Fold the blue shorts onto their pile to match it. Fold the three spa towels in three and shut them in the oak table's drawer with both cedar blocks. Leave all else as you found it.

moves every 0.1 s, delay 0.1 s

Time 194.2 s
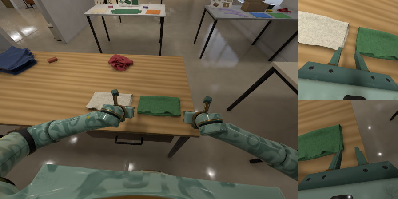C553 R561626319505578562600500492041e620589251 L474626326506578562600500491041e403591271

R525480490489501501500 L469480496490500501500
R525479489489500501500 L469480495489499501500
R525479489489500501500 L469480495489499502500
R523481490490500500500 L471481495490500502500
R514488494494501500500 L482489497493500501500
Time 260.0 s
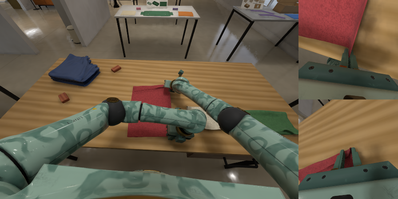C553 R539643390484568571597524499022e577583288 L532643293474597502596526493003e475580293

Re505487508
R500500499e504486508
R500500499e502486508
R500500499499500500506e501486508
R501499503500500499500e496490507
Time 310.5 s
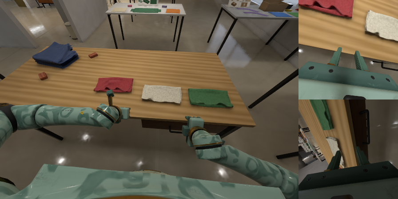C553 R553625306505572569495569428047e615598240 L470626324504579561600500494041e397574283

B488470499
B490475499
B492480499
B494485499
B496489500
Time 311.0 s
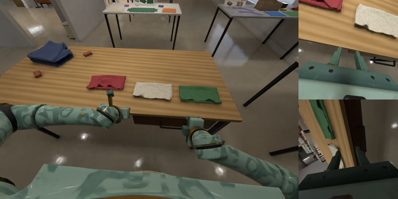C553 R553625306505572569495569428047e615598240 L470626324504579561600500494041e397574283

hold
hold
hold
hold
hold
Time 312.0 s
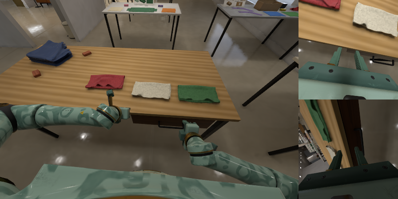C553 R551639307506566575495575434038e614599237 L470626324504579561600500494041e397574282

R496537502506500500500e493506500
R496539505506500500500e491506504
R497540508506500500497
R497541510506500500500
R497539511505499499500
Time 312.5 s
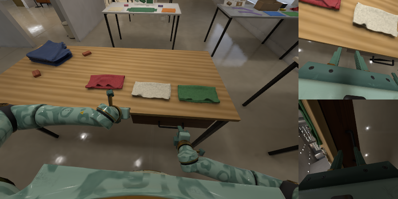C553 R550658310507558581495582443035e610603237 L470626324504579561600500494041e397574282

R498525507
R499509502501500500500
R500501500
hold
R500500501
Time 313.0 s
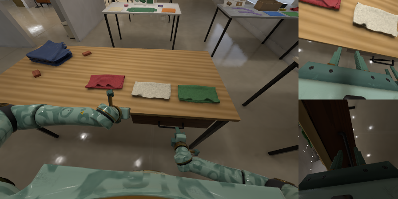C553 R549667312507554584496584446035e604606239 L470626324504579561600500494041e397574283

R501504505
R501508510
R501509513
R501509514499500500497
R502509513
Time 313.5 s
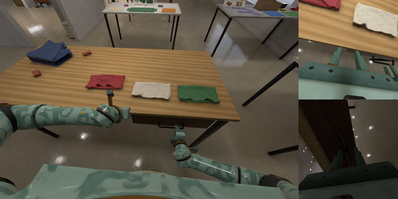C553 R549670318507555584496584446031e602606242 L470626324504579561600500494041e397574282

R501508512
R500505507
hold
hold
hold
hold
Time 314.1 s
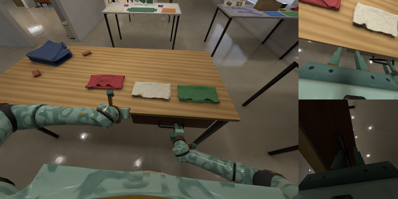C553 R550673321507555583496584445032e600606244 L470626324504579561600500494041e397574282

hold
R501500500500500500469
Re502498503
hold
R500502498500500501500
hold
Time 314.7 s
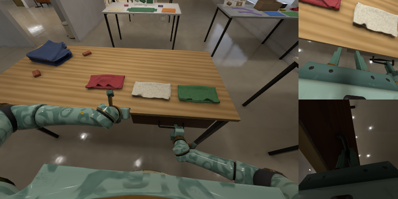C553 R550672322507554584496584446012e601606245 L470626324504579561600500494041e397574282

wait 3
R500502497
R500502495
R500502493
R499502491
R499502490
R499502490
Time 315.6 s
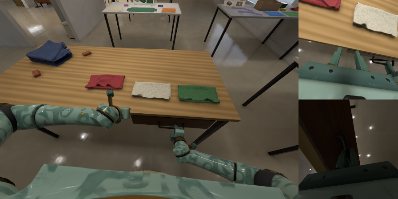C553 R550672320507554584496584446012e601606244 L470626324504579561600500494041e397574282

R499501491
R499501492
R499501492
R499501491
R499501491
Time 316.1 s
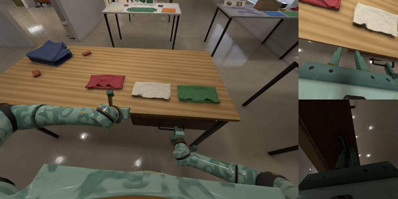C553 R549672317507554584496584446012e602606242 L470626324504579561600500494041e397574282

R499501491
R499500492
hold
hold
hold
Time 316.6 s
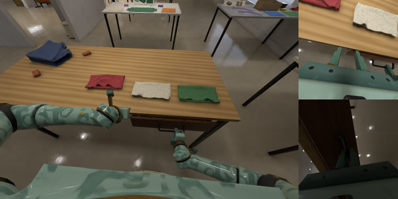C553 R549672315507554584496584446012e602606241 L470626324504579561600500494041e397574282

R499500494
R499500487
R498500481
R498500479
R498500480
R498500481
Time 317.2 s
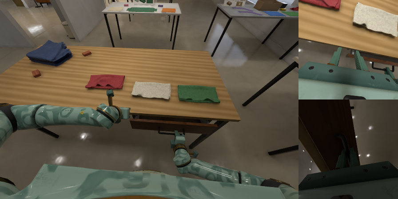C553 R549672309507554584496584446012e603607236 L470626324504579561600500494041e397574282

R498500481
R498500480
R498500480
R498500480
R498500481
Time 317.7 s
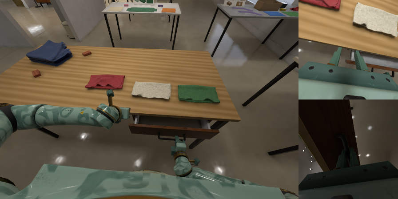C553 R548672301507554584496584446012e604607231 L470626324504579561600500494041e397574282

R497500480
R497500480
R497500480
R497500481
R497500480
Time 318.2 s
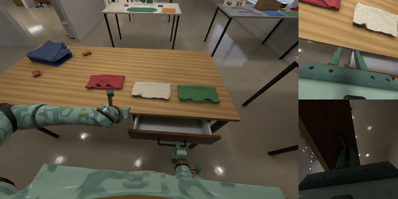C553 R548672293507554584496584446012e604607227 L470626324504579561600500494041e397574282

R497499479
R497499480
R497499480
R497499480
R497499480
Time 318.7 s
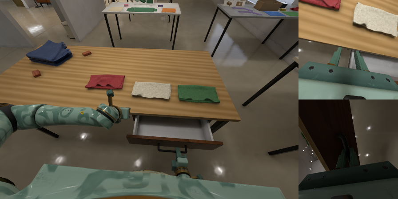C553 R547672283507554584496584446012e604607220 L470626324504579561600500494041e397574282

R497499481
R496499480
R496499480
R497499483
R497499490
